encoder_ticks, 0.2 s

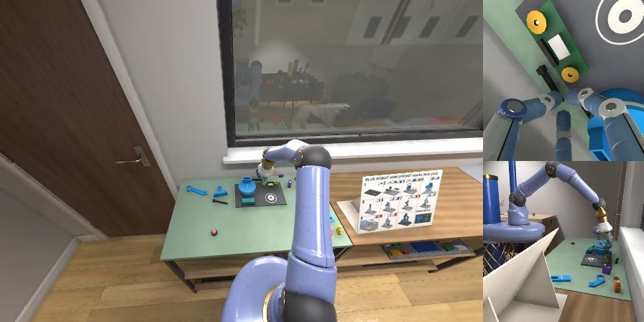R joints 18 54 22 82 -30 32 -101, 677 -39 895, 29 0 -96, -44 89 -13, 14, tips 0 -10 147, 12 5 148, -19 11 150. Torso joints 591. Base. Camera 24 144 1622, 75 -6 -66, -8 -100 0
2254,2658,2297,2984,1710,2415,896,14,0,-10,147,12,5,148,-19,11,150,591,0,0,2048

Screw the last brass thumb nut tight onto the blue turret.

2257,2659,2299,2983,1711,2416,893,15,0,-10,146,11,5,147,-18,11,150,591,0,-5,2048
